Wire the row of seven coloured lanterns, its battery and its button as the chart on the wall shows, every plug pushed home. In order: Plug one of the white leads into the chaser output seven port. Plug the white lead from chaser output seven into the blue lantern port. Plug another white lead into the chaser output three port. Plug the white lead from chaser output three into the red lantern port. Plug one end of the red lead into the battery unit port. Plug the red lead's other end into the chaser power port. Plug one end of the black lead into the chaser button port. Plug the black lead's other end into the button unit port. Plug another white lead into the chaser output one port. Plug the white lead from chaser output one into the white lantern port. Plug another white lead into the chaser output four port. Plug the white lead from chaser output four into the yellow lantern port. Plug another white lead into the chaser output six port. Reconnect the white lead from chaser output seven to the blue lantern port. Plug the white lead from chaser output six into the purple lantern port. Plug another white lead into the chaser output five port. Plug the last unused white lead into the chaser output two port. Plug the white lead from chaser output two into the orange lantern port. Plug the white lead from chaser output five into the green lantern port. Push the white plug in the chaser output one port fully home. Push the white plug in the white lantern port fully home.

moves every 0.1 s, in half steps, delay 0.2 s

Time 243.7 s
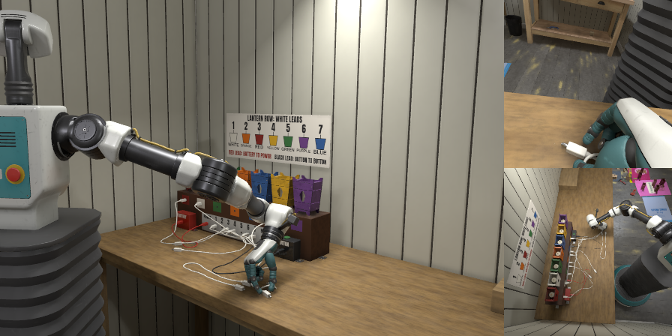C509 R511636546519591464412500452012t515528624i515565625m506544574r490540566l479539560e477555526

Rt500500501
R497498497t500502500i500498500
Rt500507498i501493498m500500497r500500498l500501498
Rt501512497i502488497r500500497l500500497
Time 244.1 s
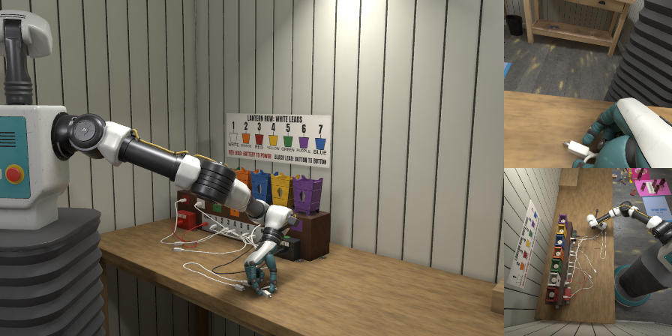C509 R511636546519591464412500452011t516528624i515565625m506544574r490540566l479539560e477555526

R497498497500500500500t500512497i501489497m500500497r500500497l501500497
R496496499m500500497r500500497l501500497
Rt500508498i501492498m500500497r500500497
Rt500509497m500500497r500500497l500500498
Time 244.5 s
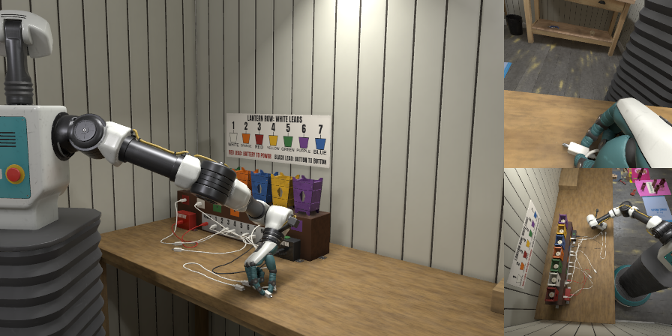C509 R512636546520591465412500452001t516535623i516558624m506544571r490540563l479539557e477555526

Ri501491497m500500497r500500497l500500498
R494494500t500510497m500500497l500501498
Rm500500497r500501497l500501498
R494494500t500507498i501494498m500500497l500501498
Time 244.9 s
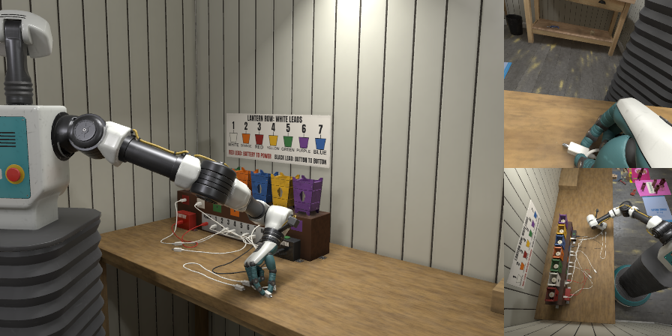C509 R511636546520591464412500452001t516535623i516557624m506544567r490540560l479539554e477555526

Rt500503500i501497500
Ri500498500m500501499r499502499l500501500
Ri500497499m500500501r499502500
R498494499t500506499i501494498l500500501
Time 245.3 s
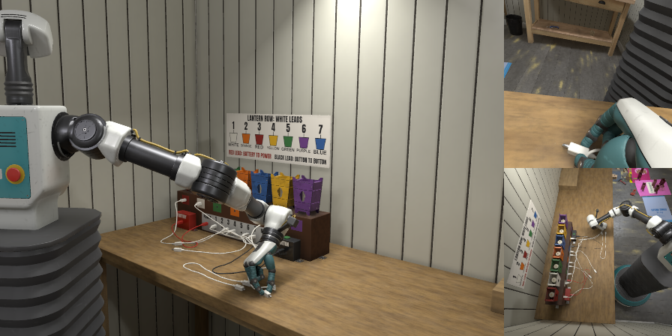C509 R511636546519591464412500452002t516534624i516558625m507544564r490541557l479541551e477554526

R498482501t500509497i501491497
R498468508499502498500t500509497m500501499r500501499l500500499
R499452525499516489500t500509497
R497442545499532483500m500501498
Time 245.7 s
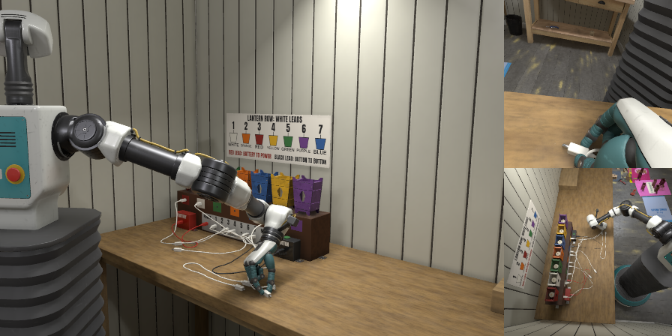C509 R511634547520591464412500452001t515535624i516558625m507544565r490542557l478541552e478551527

R497442560498542479500t501510497i502490496r500500499
R497450566498548477500t501509498i502491497
R497462566499552475500t501511497i502489496
R496472563500552473500t502514495i502486495
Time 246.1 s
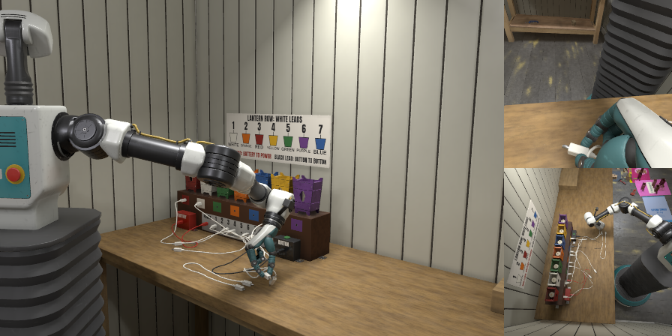C509 R512623557522588458404512475001t515535624i516557625m507545563r490543556l478541551e479547531

R495480559500552473500t502516494i502484494
R498482558500550473500t501514495i502486495l500501500
R498482556500550473500t501511497i502488496
R499482552500552473500t502513496i503486495
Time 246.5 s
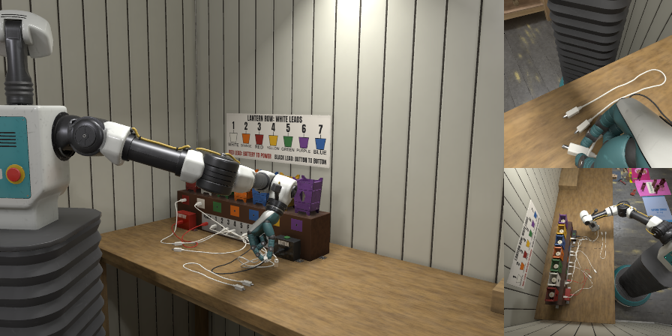C509 R512618571520583449406531514000t515536624i516557625m507545563r490543556l478541551e478553536

R501482548500552473500t502512496i502487495
R503482547499552475500t501510497i501490497
R504482543499552475500
R505484541499552475500i502489496
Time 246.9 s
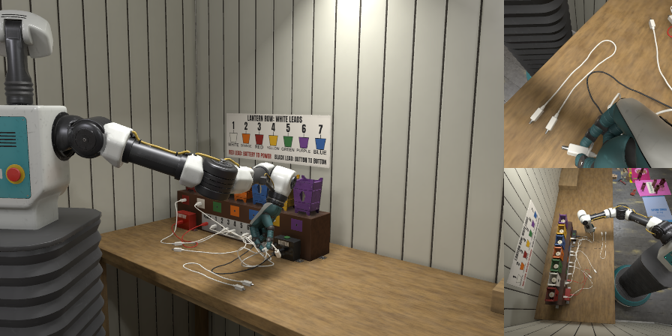C509 R512615582515579441426549547001t515536624i516557625m507545562r490543556l478542551e477556540

R503484538499550475500i502489496
R504486535499552475500
R508484531501552475500
R508486531503552476500
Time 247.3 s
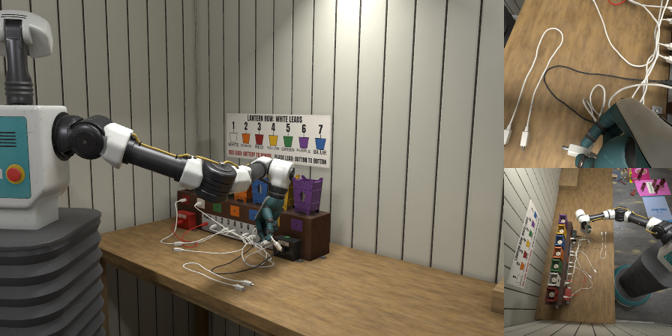C509 R513612591504577436460560569001t514535624i516557625m507545562r490543556l478542551e476558543

R508486529503552476500
R507486527503554476500
R508488523505552476500
R510488522505552476500
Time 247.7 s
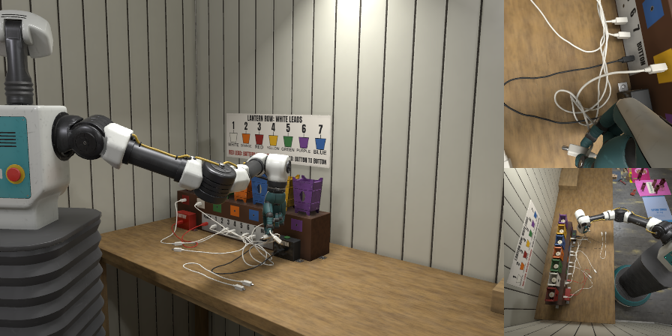C509 R516609598493578438501563578001t514535624i516557625m507545562r490543556l478542551e476558544

R511488520504554478500
R509490519506552479500
R508492517509552478500
R509492513509552478500
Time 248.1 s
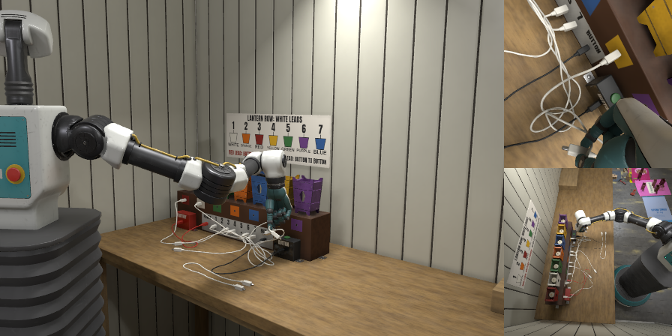C509 R518608604482582446542556571001t514535624i516557625m507545562r490543556l478542551e475559544

R509490513511552478500
R509492513512552479500
R509494511512552479500
R506498508514552479500
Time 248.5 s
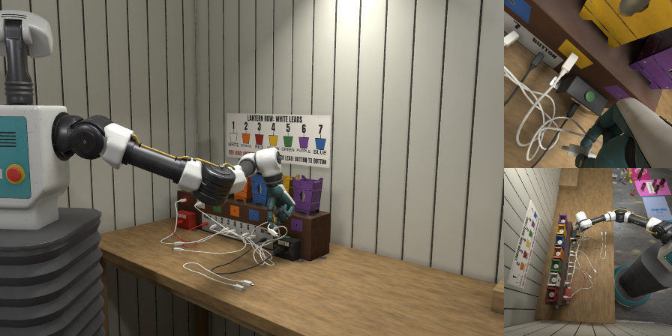C509 R520607608477589460575542551001t514535624i516557625m507545562r490543556l478542551e475559542

R504498507517552478500
R507496506517552478500
R505498504518552480500
R503498503521550479500
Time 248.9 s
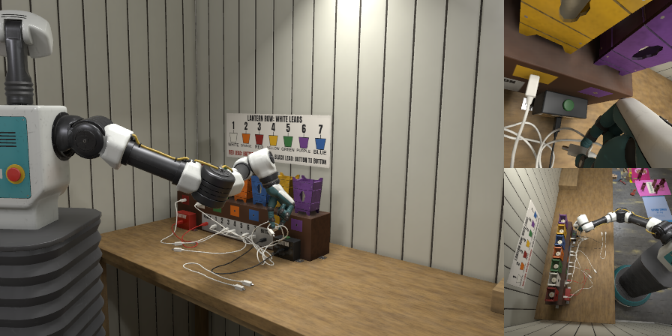C509 R523607611480596480595524520001t514535624i516557625m507545562r490543556l478542551e474561541

R502500499521550479500
R503500497523548480500
R504500495525548480500
R502500492525548478500
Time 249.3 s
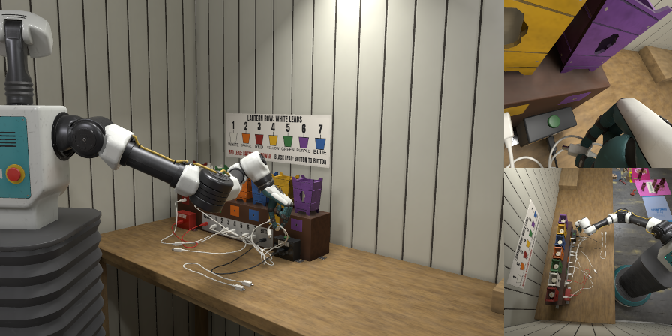C509 R524608612492600501599508485001t514535624i516557625m507545562r490543556l478542551e473564538

R501500488527548479500
R501498488529546479500
R507496492526542481500
R511498497523538484500
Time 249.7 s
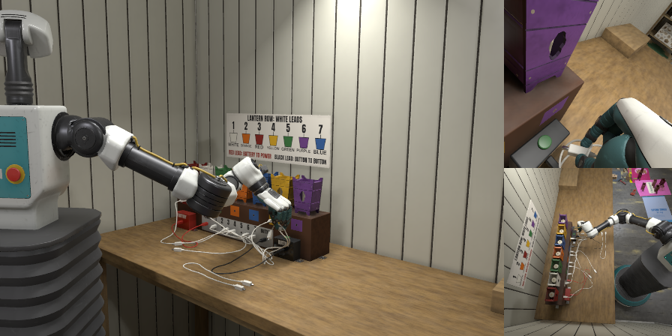C509 R526608611512597520587500452001t514535624i516557625m507545562r490543556l478542551e473566535

R517498507516524488500
R516498515
R514496517
R509496513500500500500
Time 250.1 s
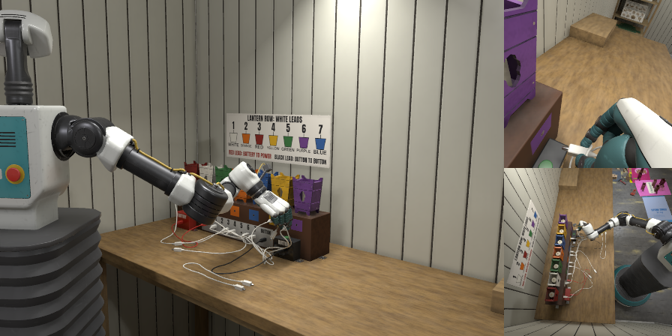C509 R530608612527592530574500433001t514535624i516557625m507545562r490543556l478542551e468573540

R502496507
R499496502
hold
hold
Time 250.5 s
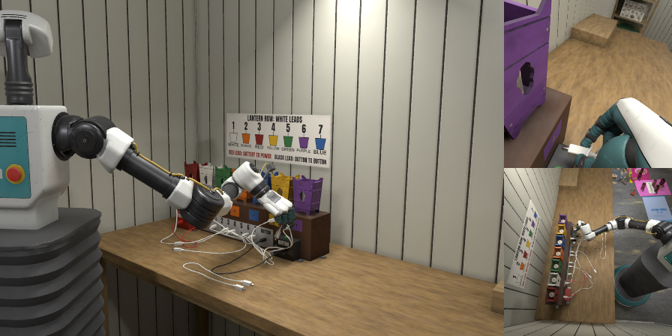C509 R532608614527592530574500433001t514535624i516557625m507545562r490543556l478542551e467574543

hold
hold
hold
R498498499
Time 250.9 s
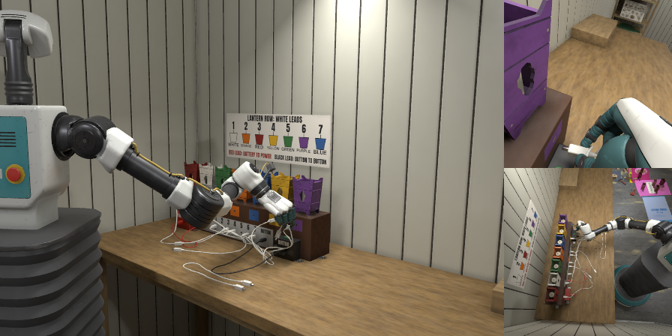C509 R532608614527592530574500433001t514535624i516557625m507545562r490543556l478542551e467575543

hold
R498496499
hold
hold
R500496500502508499500
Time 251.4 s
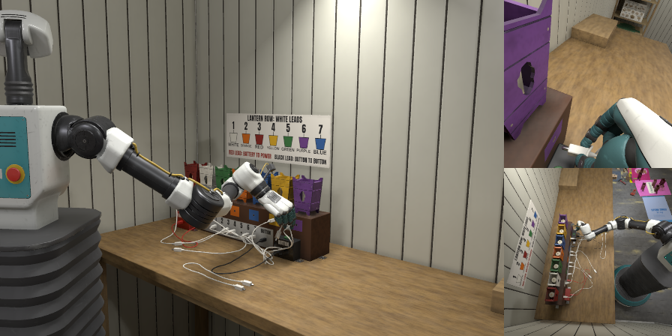C509 R532608614527592530574500433001t514535624i516557625m507545562r490543556l478542551e467575543

R501496502503516497500
R501496504502518499500
R501494504502516499500
R503494505
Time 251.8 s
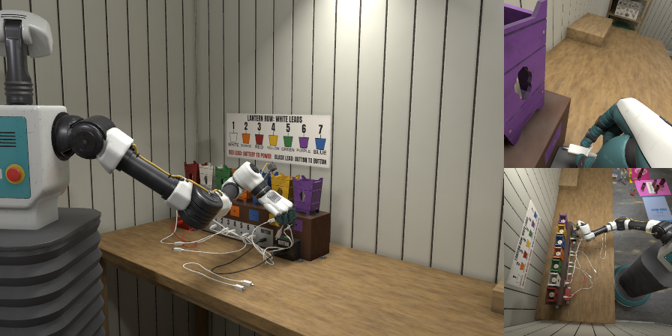C509 R533608615530591529569500428001t514535624i516557625m507545562r490543556l478542551e464577548

R502498507501504498500
R502496507
R505496506
R505496506
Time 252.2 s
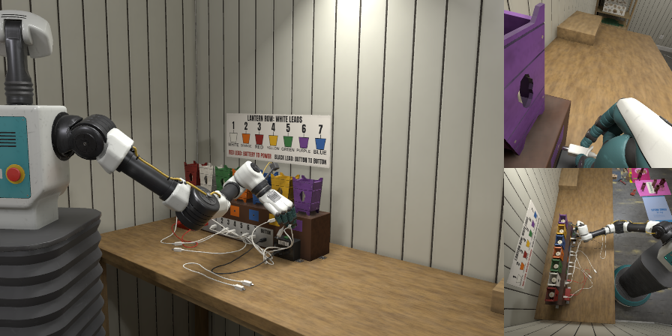C509 R534608616533590528564500424001t514535624i516557625m507545562r490543556l478542551e462578553

R503496505
R502496507
R502496507t503513496i502486495
R502496507t504516495i503484494
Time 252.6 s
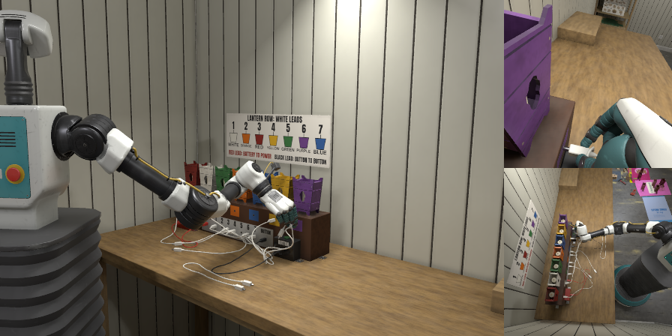C509 R535608617533590528564500424001t513536624i516558625m507545562r490543556l478542551e461578555

Rt504518494i503481493
Rt505520492i504479491
Rt505522491i505476489
Rt506524490i505475488
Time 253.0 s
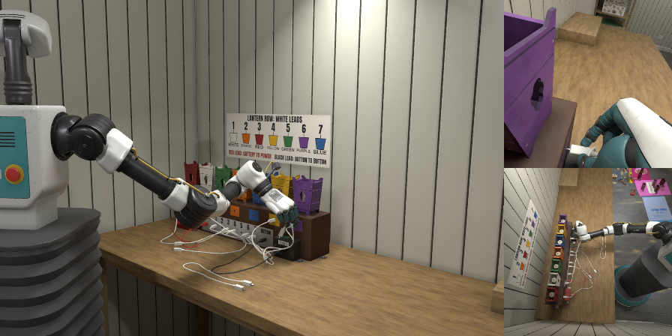C509 R536608618533590528564500423000t512537624i516558625m507545562r490543556l478542551e461578556

hold
hold
R500498508
R500498515
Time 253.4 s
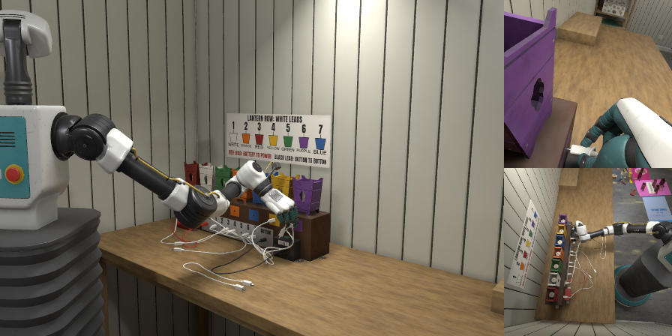C509 R536608618533590528564500423000t512537623i516558625m507545562r490543556l478542551e461578556

R501498517
R503498518
R503500518
R505500518
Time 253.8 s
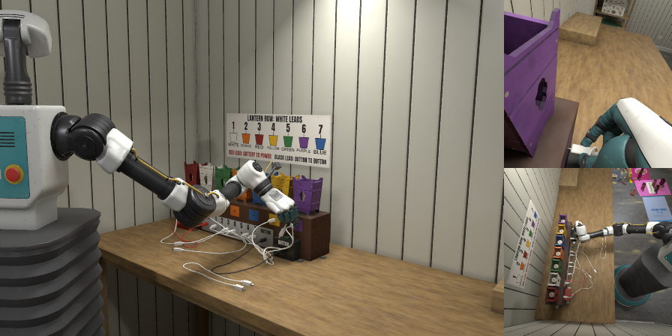C509 R536608619533590527564500423000t511538623i516558625m507545562r490543556l478542551e460578559

hold
hold
hold
R496498505t508517494i504477491
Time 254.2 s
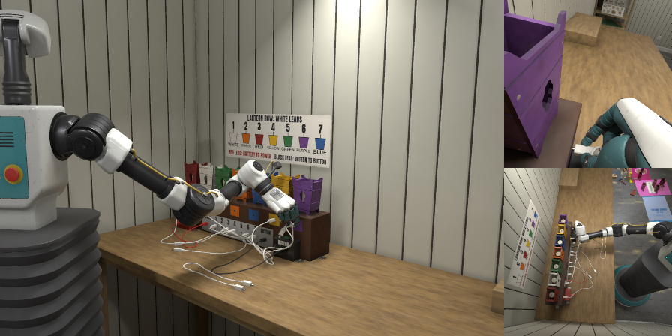C509 R536607620533590527564500423000t508539622i516559626m507545562r490543556l478542551e459578561

R494496498500500500500t508515495i504479492
R496496499t507513496i502481493
Rt506512496i500482493
Rt506512497i501483494
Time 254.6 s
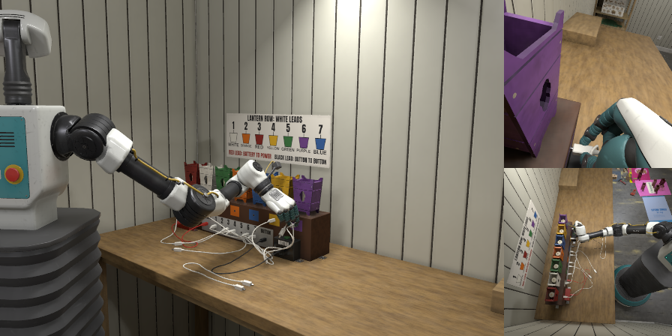C509 R536607619533591526564499423000t511539623i519559626m507545562r490543556l478542551e460578559

R498496501t506511496i502484494
hold
Rt506511497
Ri503485495
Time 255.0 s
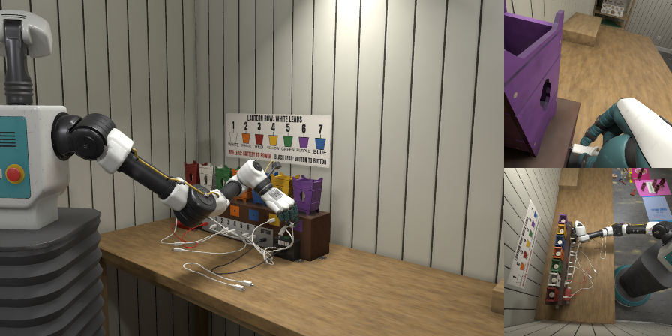C509 R536607619533591527564500423000t511538623i516559626m507545562r490543556l478542551e460578559

hold
hold
hold
R495496496
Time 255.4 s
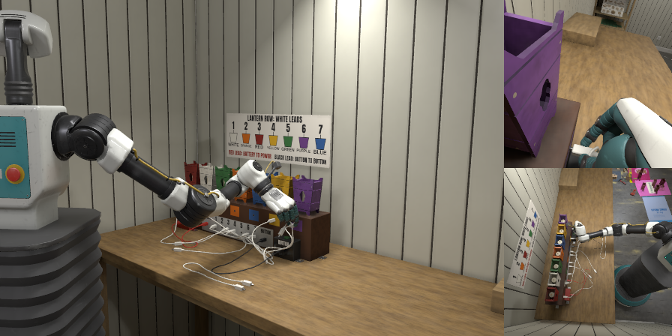C509 R536607619533591527564500423000t511537624i517559626m507545562r490543556l478542551e460578559

R490496491
R482496482t504509497i501487496
R473494471t503506498i500491497
R466494461t503505499i500492498m500499501r500500501l501499501
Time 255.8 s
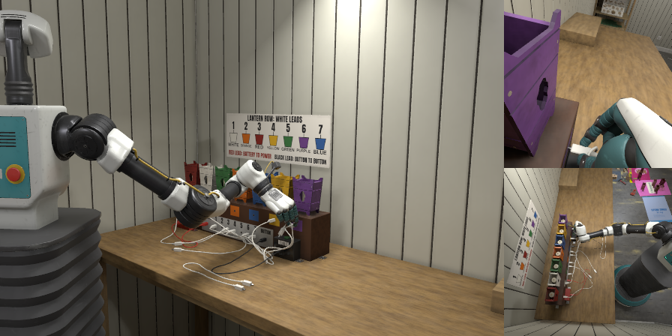C509 R535607618533591527564500423000t513537624i517558626m507545562r490543556l478542551e461578555

R460496457t503507498i501491497m500499502
R460496457t503509498i501490497
R462496460t503511497i502489496
R468496466t503512497i502488496m500501499r500500499
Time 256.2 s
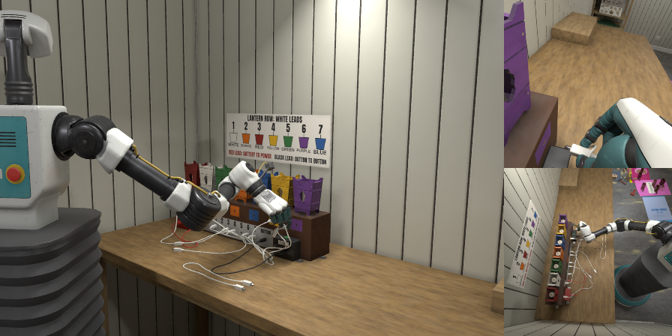C509 R527607610533590527564499423001t513535624i516557626m507544564r490543557l478541552e467574540

R472496473t503513496i502487495l500501499
R484496485t503514496i501486495
hold
Rt503512496i502488496
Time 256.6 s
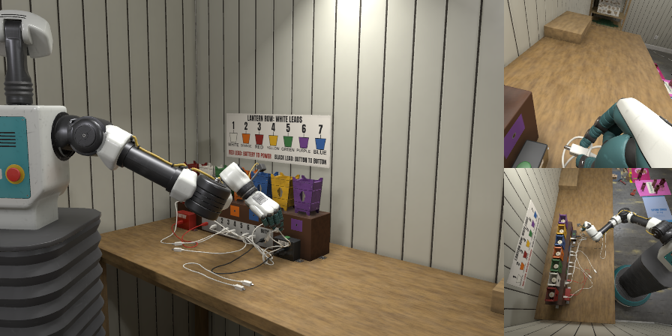C509 R521607603534590527564499423001t513535624i516557626m507545563r490543556l478542551e474562530

Rt503508498i502491498
Rt502507498i501493498m500499501r500500501l501499501
Ri501492497m500499502r500499502l501499502
Rm500499502 B499500496
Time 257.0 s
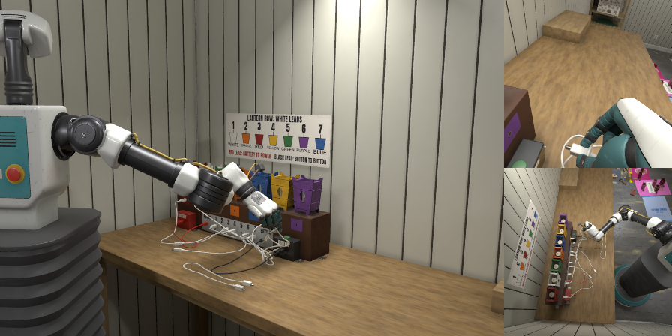C509 R521607603533590527564500423001t513536624i516558626m507545563r490543556l478542551e474562530

Rm500500502 B496500482
B492501465
B489501455
B489501458
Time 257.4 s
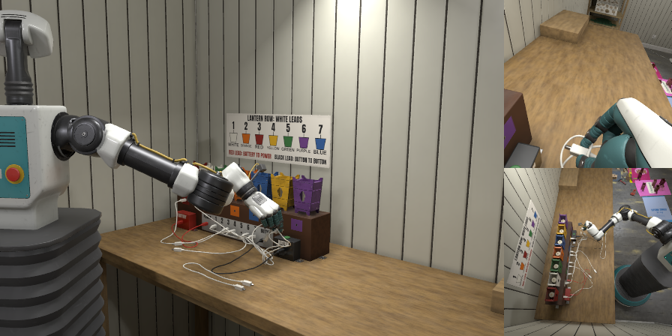C509 R524607596534591525561499421001t513535625i516558626m507544566r490542558l479541553e474562522

B492501470
B497500487
hold
hold
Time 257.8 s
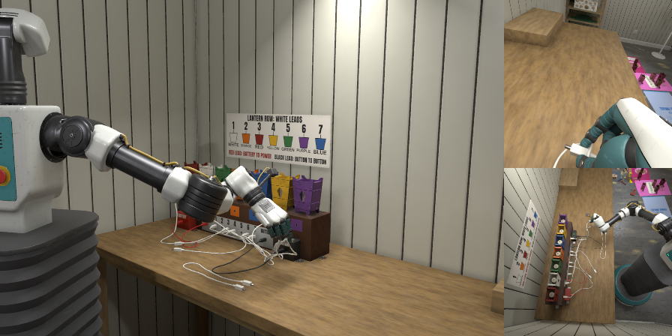C509 R528607572537590522552500415001t513535624i516558626m507544566r490542558l479541553e471562508

hold
hold
hold
hold
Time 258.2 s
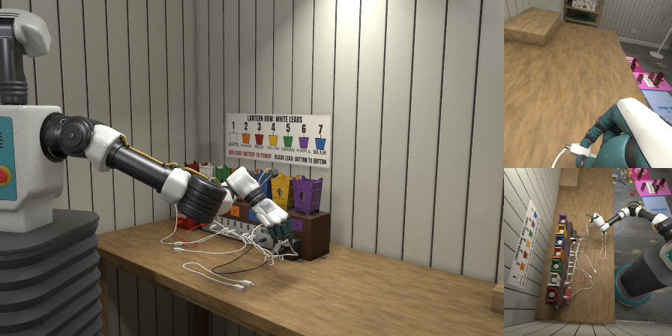C509 R529607574536591522552500415001t513535624i516558626m507544566r490542558l479541553e471562508

hold
hold
hold
hold
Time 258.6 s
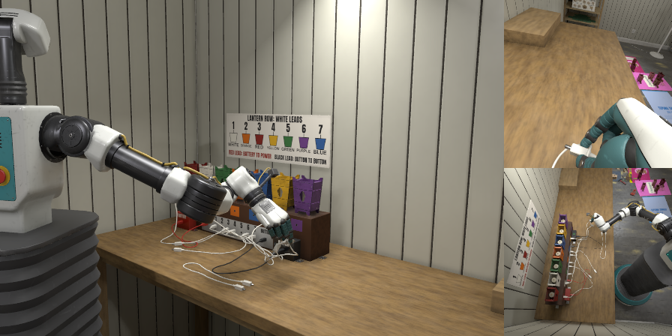C509 R528607573536591522552500415001t513535624i516558626m507544566r490542558l479541553e471562508

hold
R494516498
R491540495499498502500
R490558493t502509498i501491498r500500501l500500501
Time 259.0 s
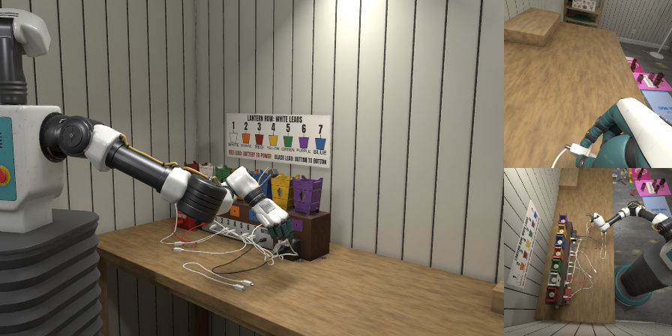C509 R528607573537590522552500415001t513535624i516558626m507544566r490542558l479541553e470564508

R490566491500498500500t502508498i501492498
R490568491500498500500
R492564493499498502500
R502552494500504500500
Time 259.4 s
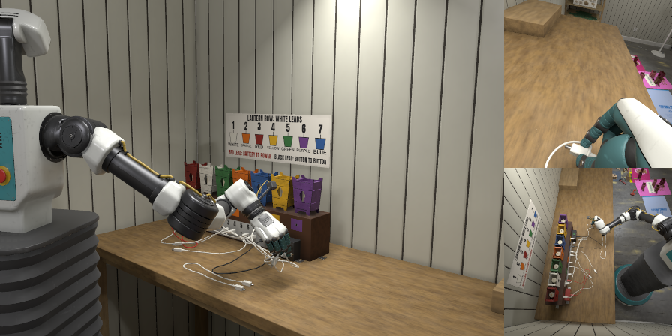C509 R527621571535591522553500415001t513535625i516558626m507544566r490542559l478541553e463576508

R512536493498510499500
R518526495500512500500
R520520495500512500500
R518514495500510500500
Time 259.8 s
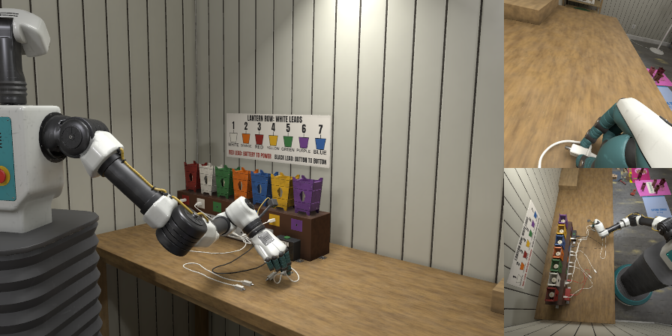C509 R528632570535592520550500413001t513535625i516558626m507544566r490542559l478541554e458584513

R514508496500506500500
R510504495
R507502496
Rt502509498i501490497
